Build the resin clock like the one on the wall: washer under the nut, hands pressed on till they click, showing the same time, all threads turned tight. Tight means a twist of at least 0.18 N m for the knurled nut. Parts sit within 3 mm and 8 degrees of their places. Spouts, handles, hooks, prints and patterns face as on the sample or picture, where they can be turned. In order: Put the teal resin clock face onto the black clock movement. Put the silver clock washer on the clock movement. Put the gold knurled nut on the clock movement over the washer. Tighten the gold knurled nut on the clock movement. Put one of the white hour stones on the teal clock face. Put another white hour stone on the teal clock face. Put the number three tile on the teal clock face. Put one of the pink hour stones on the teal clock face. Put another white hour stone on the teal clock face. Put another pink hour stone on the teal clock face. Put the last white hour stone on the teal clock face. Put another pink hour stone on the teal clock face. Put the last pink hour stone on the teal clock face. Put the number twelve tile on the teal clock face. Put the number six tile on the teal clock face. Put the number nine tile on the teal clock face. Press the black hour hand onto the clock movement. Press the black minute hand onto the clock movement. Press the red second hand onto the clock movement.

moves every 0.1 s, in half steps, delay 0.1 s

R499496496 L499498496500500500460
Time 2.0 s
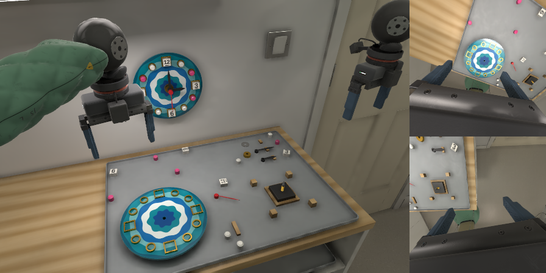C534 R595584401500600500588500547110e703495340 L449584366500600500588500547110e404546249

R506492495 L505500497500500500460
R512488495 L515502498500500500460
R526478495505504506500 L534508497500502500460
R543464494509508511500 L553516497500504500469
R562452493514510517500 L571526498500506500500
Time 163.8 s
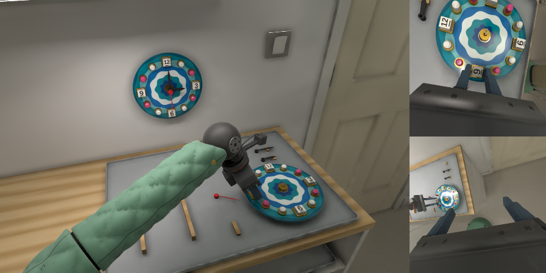C534 R628558398474593527594517531110e746536317 L528633380546588512527499404031e423599276

L507462519501500504500
L513462541499500510493
L522472567494500519500
L527484587492500527500
L529496594491500531500
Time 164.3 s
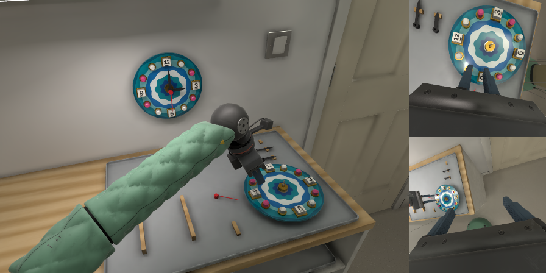C534 R628558398474593528594517531110e746536316 L532626391536593509527499404024e434589292

L527502593492498533500
L529508594492498535500
L527516587492498533500
L523524578494498527500
L516530561496498522500
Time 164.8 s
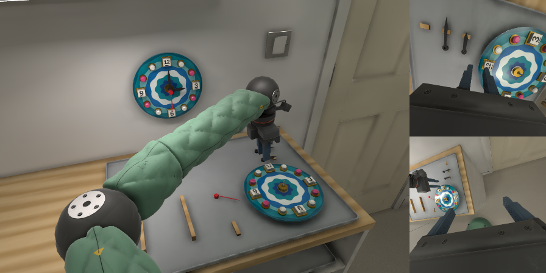C534 R628558398474593527594517531110e746536316 L540629416508600501528499404024e464577314

L508530536499500512500
L504526514
L499514502
hold
hold
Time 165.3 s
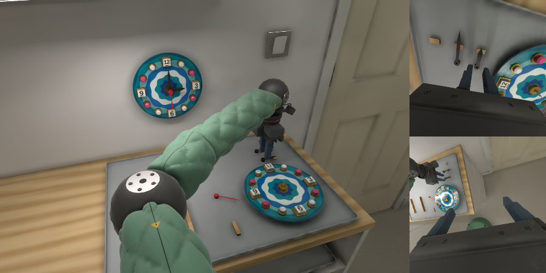C534 R628558398474593527594517531110e746535316 L542635424501600499528499404024e471577317

hold
L499508498
L499518498
L499522498501498502500
L499518498
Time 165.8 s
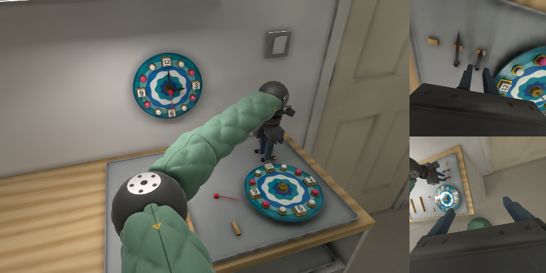C534 R629558398474593527594517531110e746536316 L542638424501600500528499404024e472579317

L499512498500500500500
L499506498
hold
hold
L499498496500500500476
